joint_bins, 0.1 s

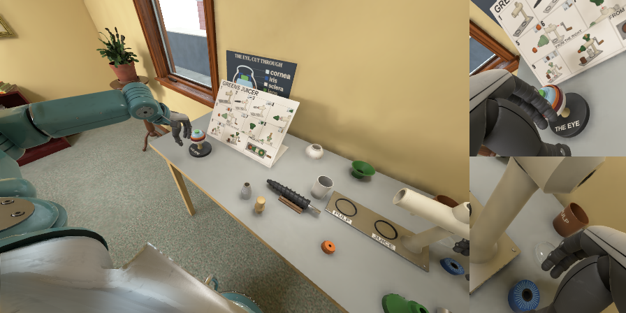R joints 19 58 -10 93 51 -60 13, 504 -466 48, 0 0 -100, 100 -5 0, 56, tips 15 12 124, 21 82 126, 4 82 125. L joints 61 86 -58 117 60 -63 48, 460 431 172, 0 1 -100, -98 -19 0, 32, tips 15 -23 125, 21 -70 125, 4 -70 125. Torso joints 345. Base. Camera 128 38 544, 63 33 -70, 46 -89 0

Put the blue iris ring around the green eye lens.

127 126 127 125 127 132 127 147 128 128 128 128 128 128 128 128 128 128 128 128 128 128 128 128 84 128 128 128 128 128 128 128 128 128 128 128 128 128
